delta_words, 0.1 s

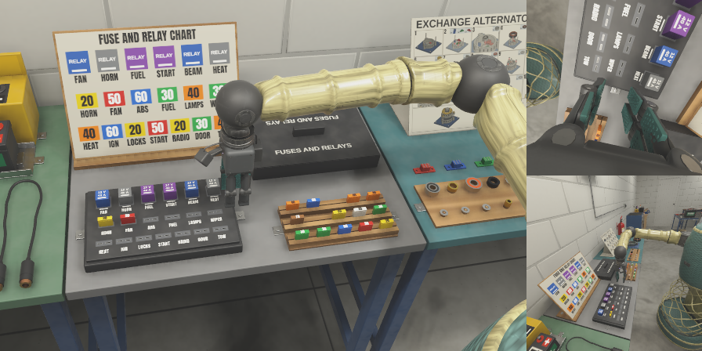R -10 847 783, -1 100 1, -20 -1 98, 40. Base. Camera 1747, 4 71 70, 100 -6 0

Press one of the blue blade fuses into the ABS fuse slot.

R right 62 away 11 tipright 1 B500500500
